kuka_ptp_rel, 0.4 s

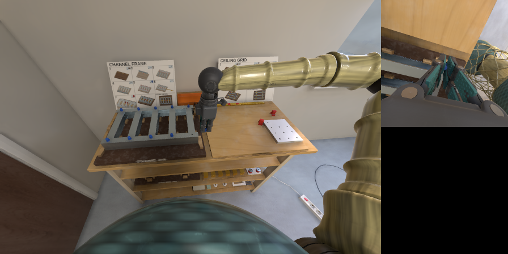R joints 115 41 76 128 106 82 -12, 545 -71 123, 0 -1 -100, -100 -9 0, 6. Torso joints 554. Base. Head 0 46. Camera 131 0 553, 70 0 -72, 0 -100 0

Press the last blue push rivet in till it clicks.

PTP_REL {A1 -0.67, A2 -6.58, A3 0.63, A4 -2.18, A5 0.36, A6 -1.48, A7 4.07}
GRIP(0.0)
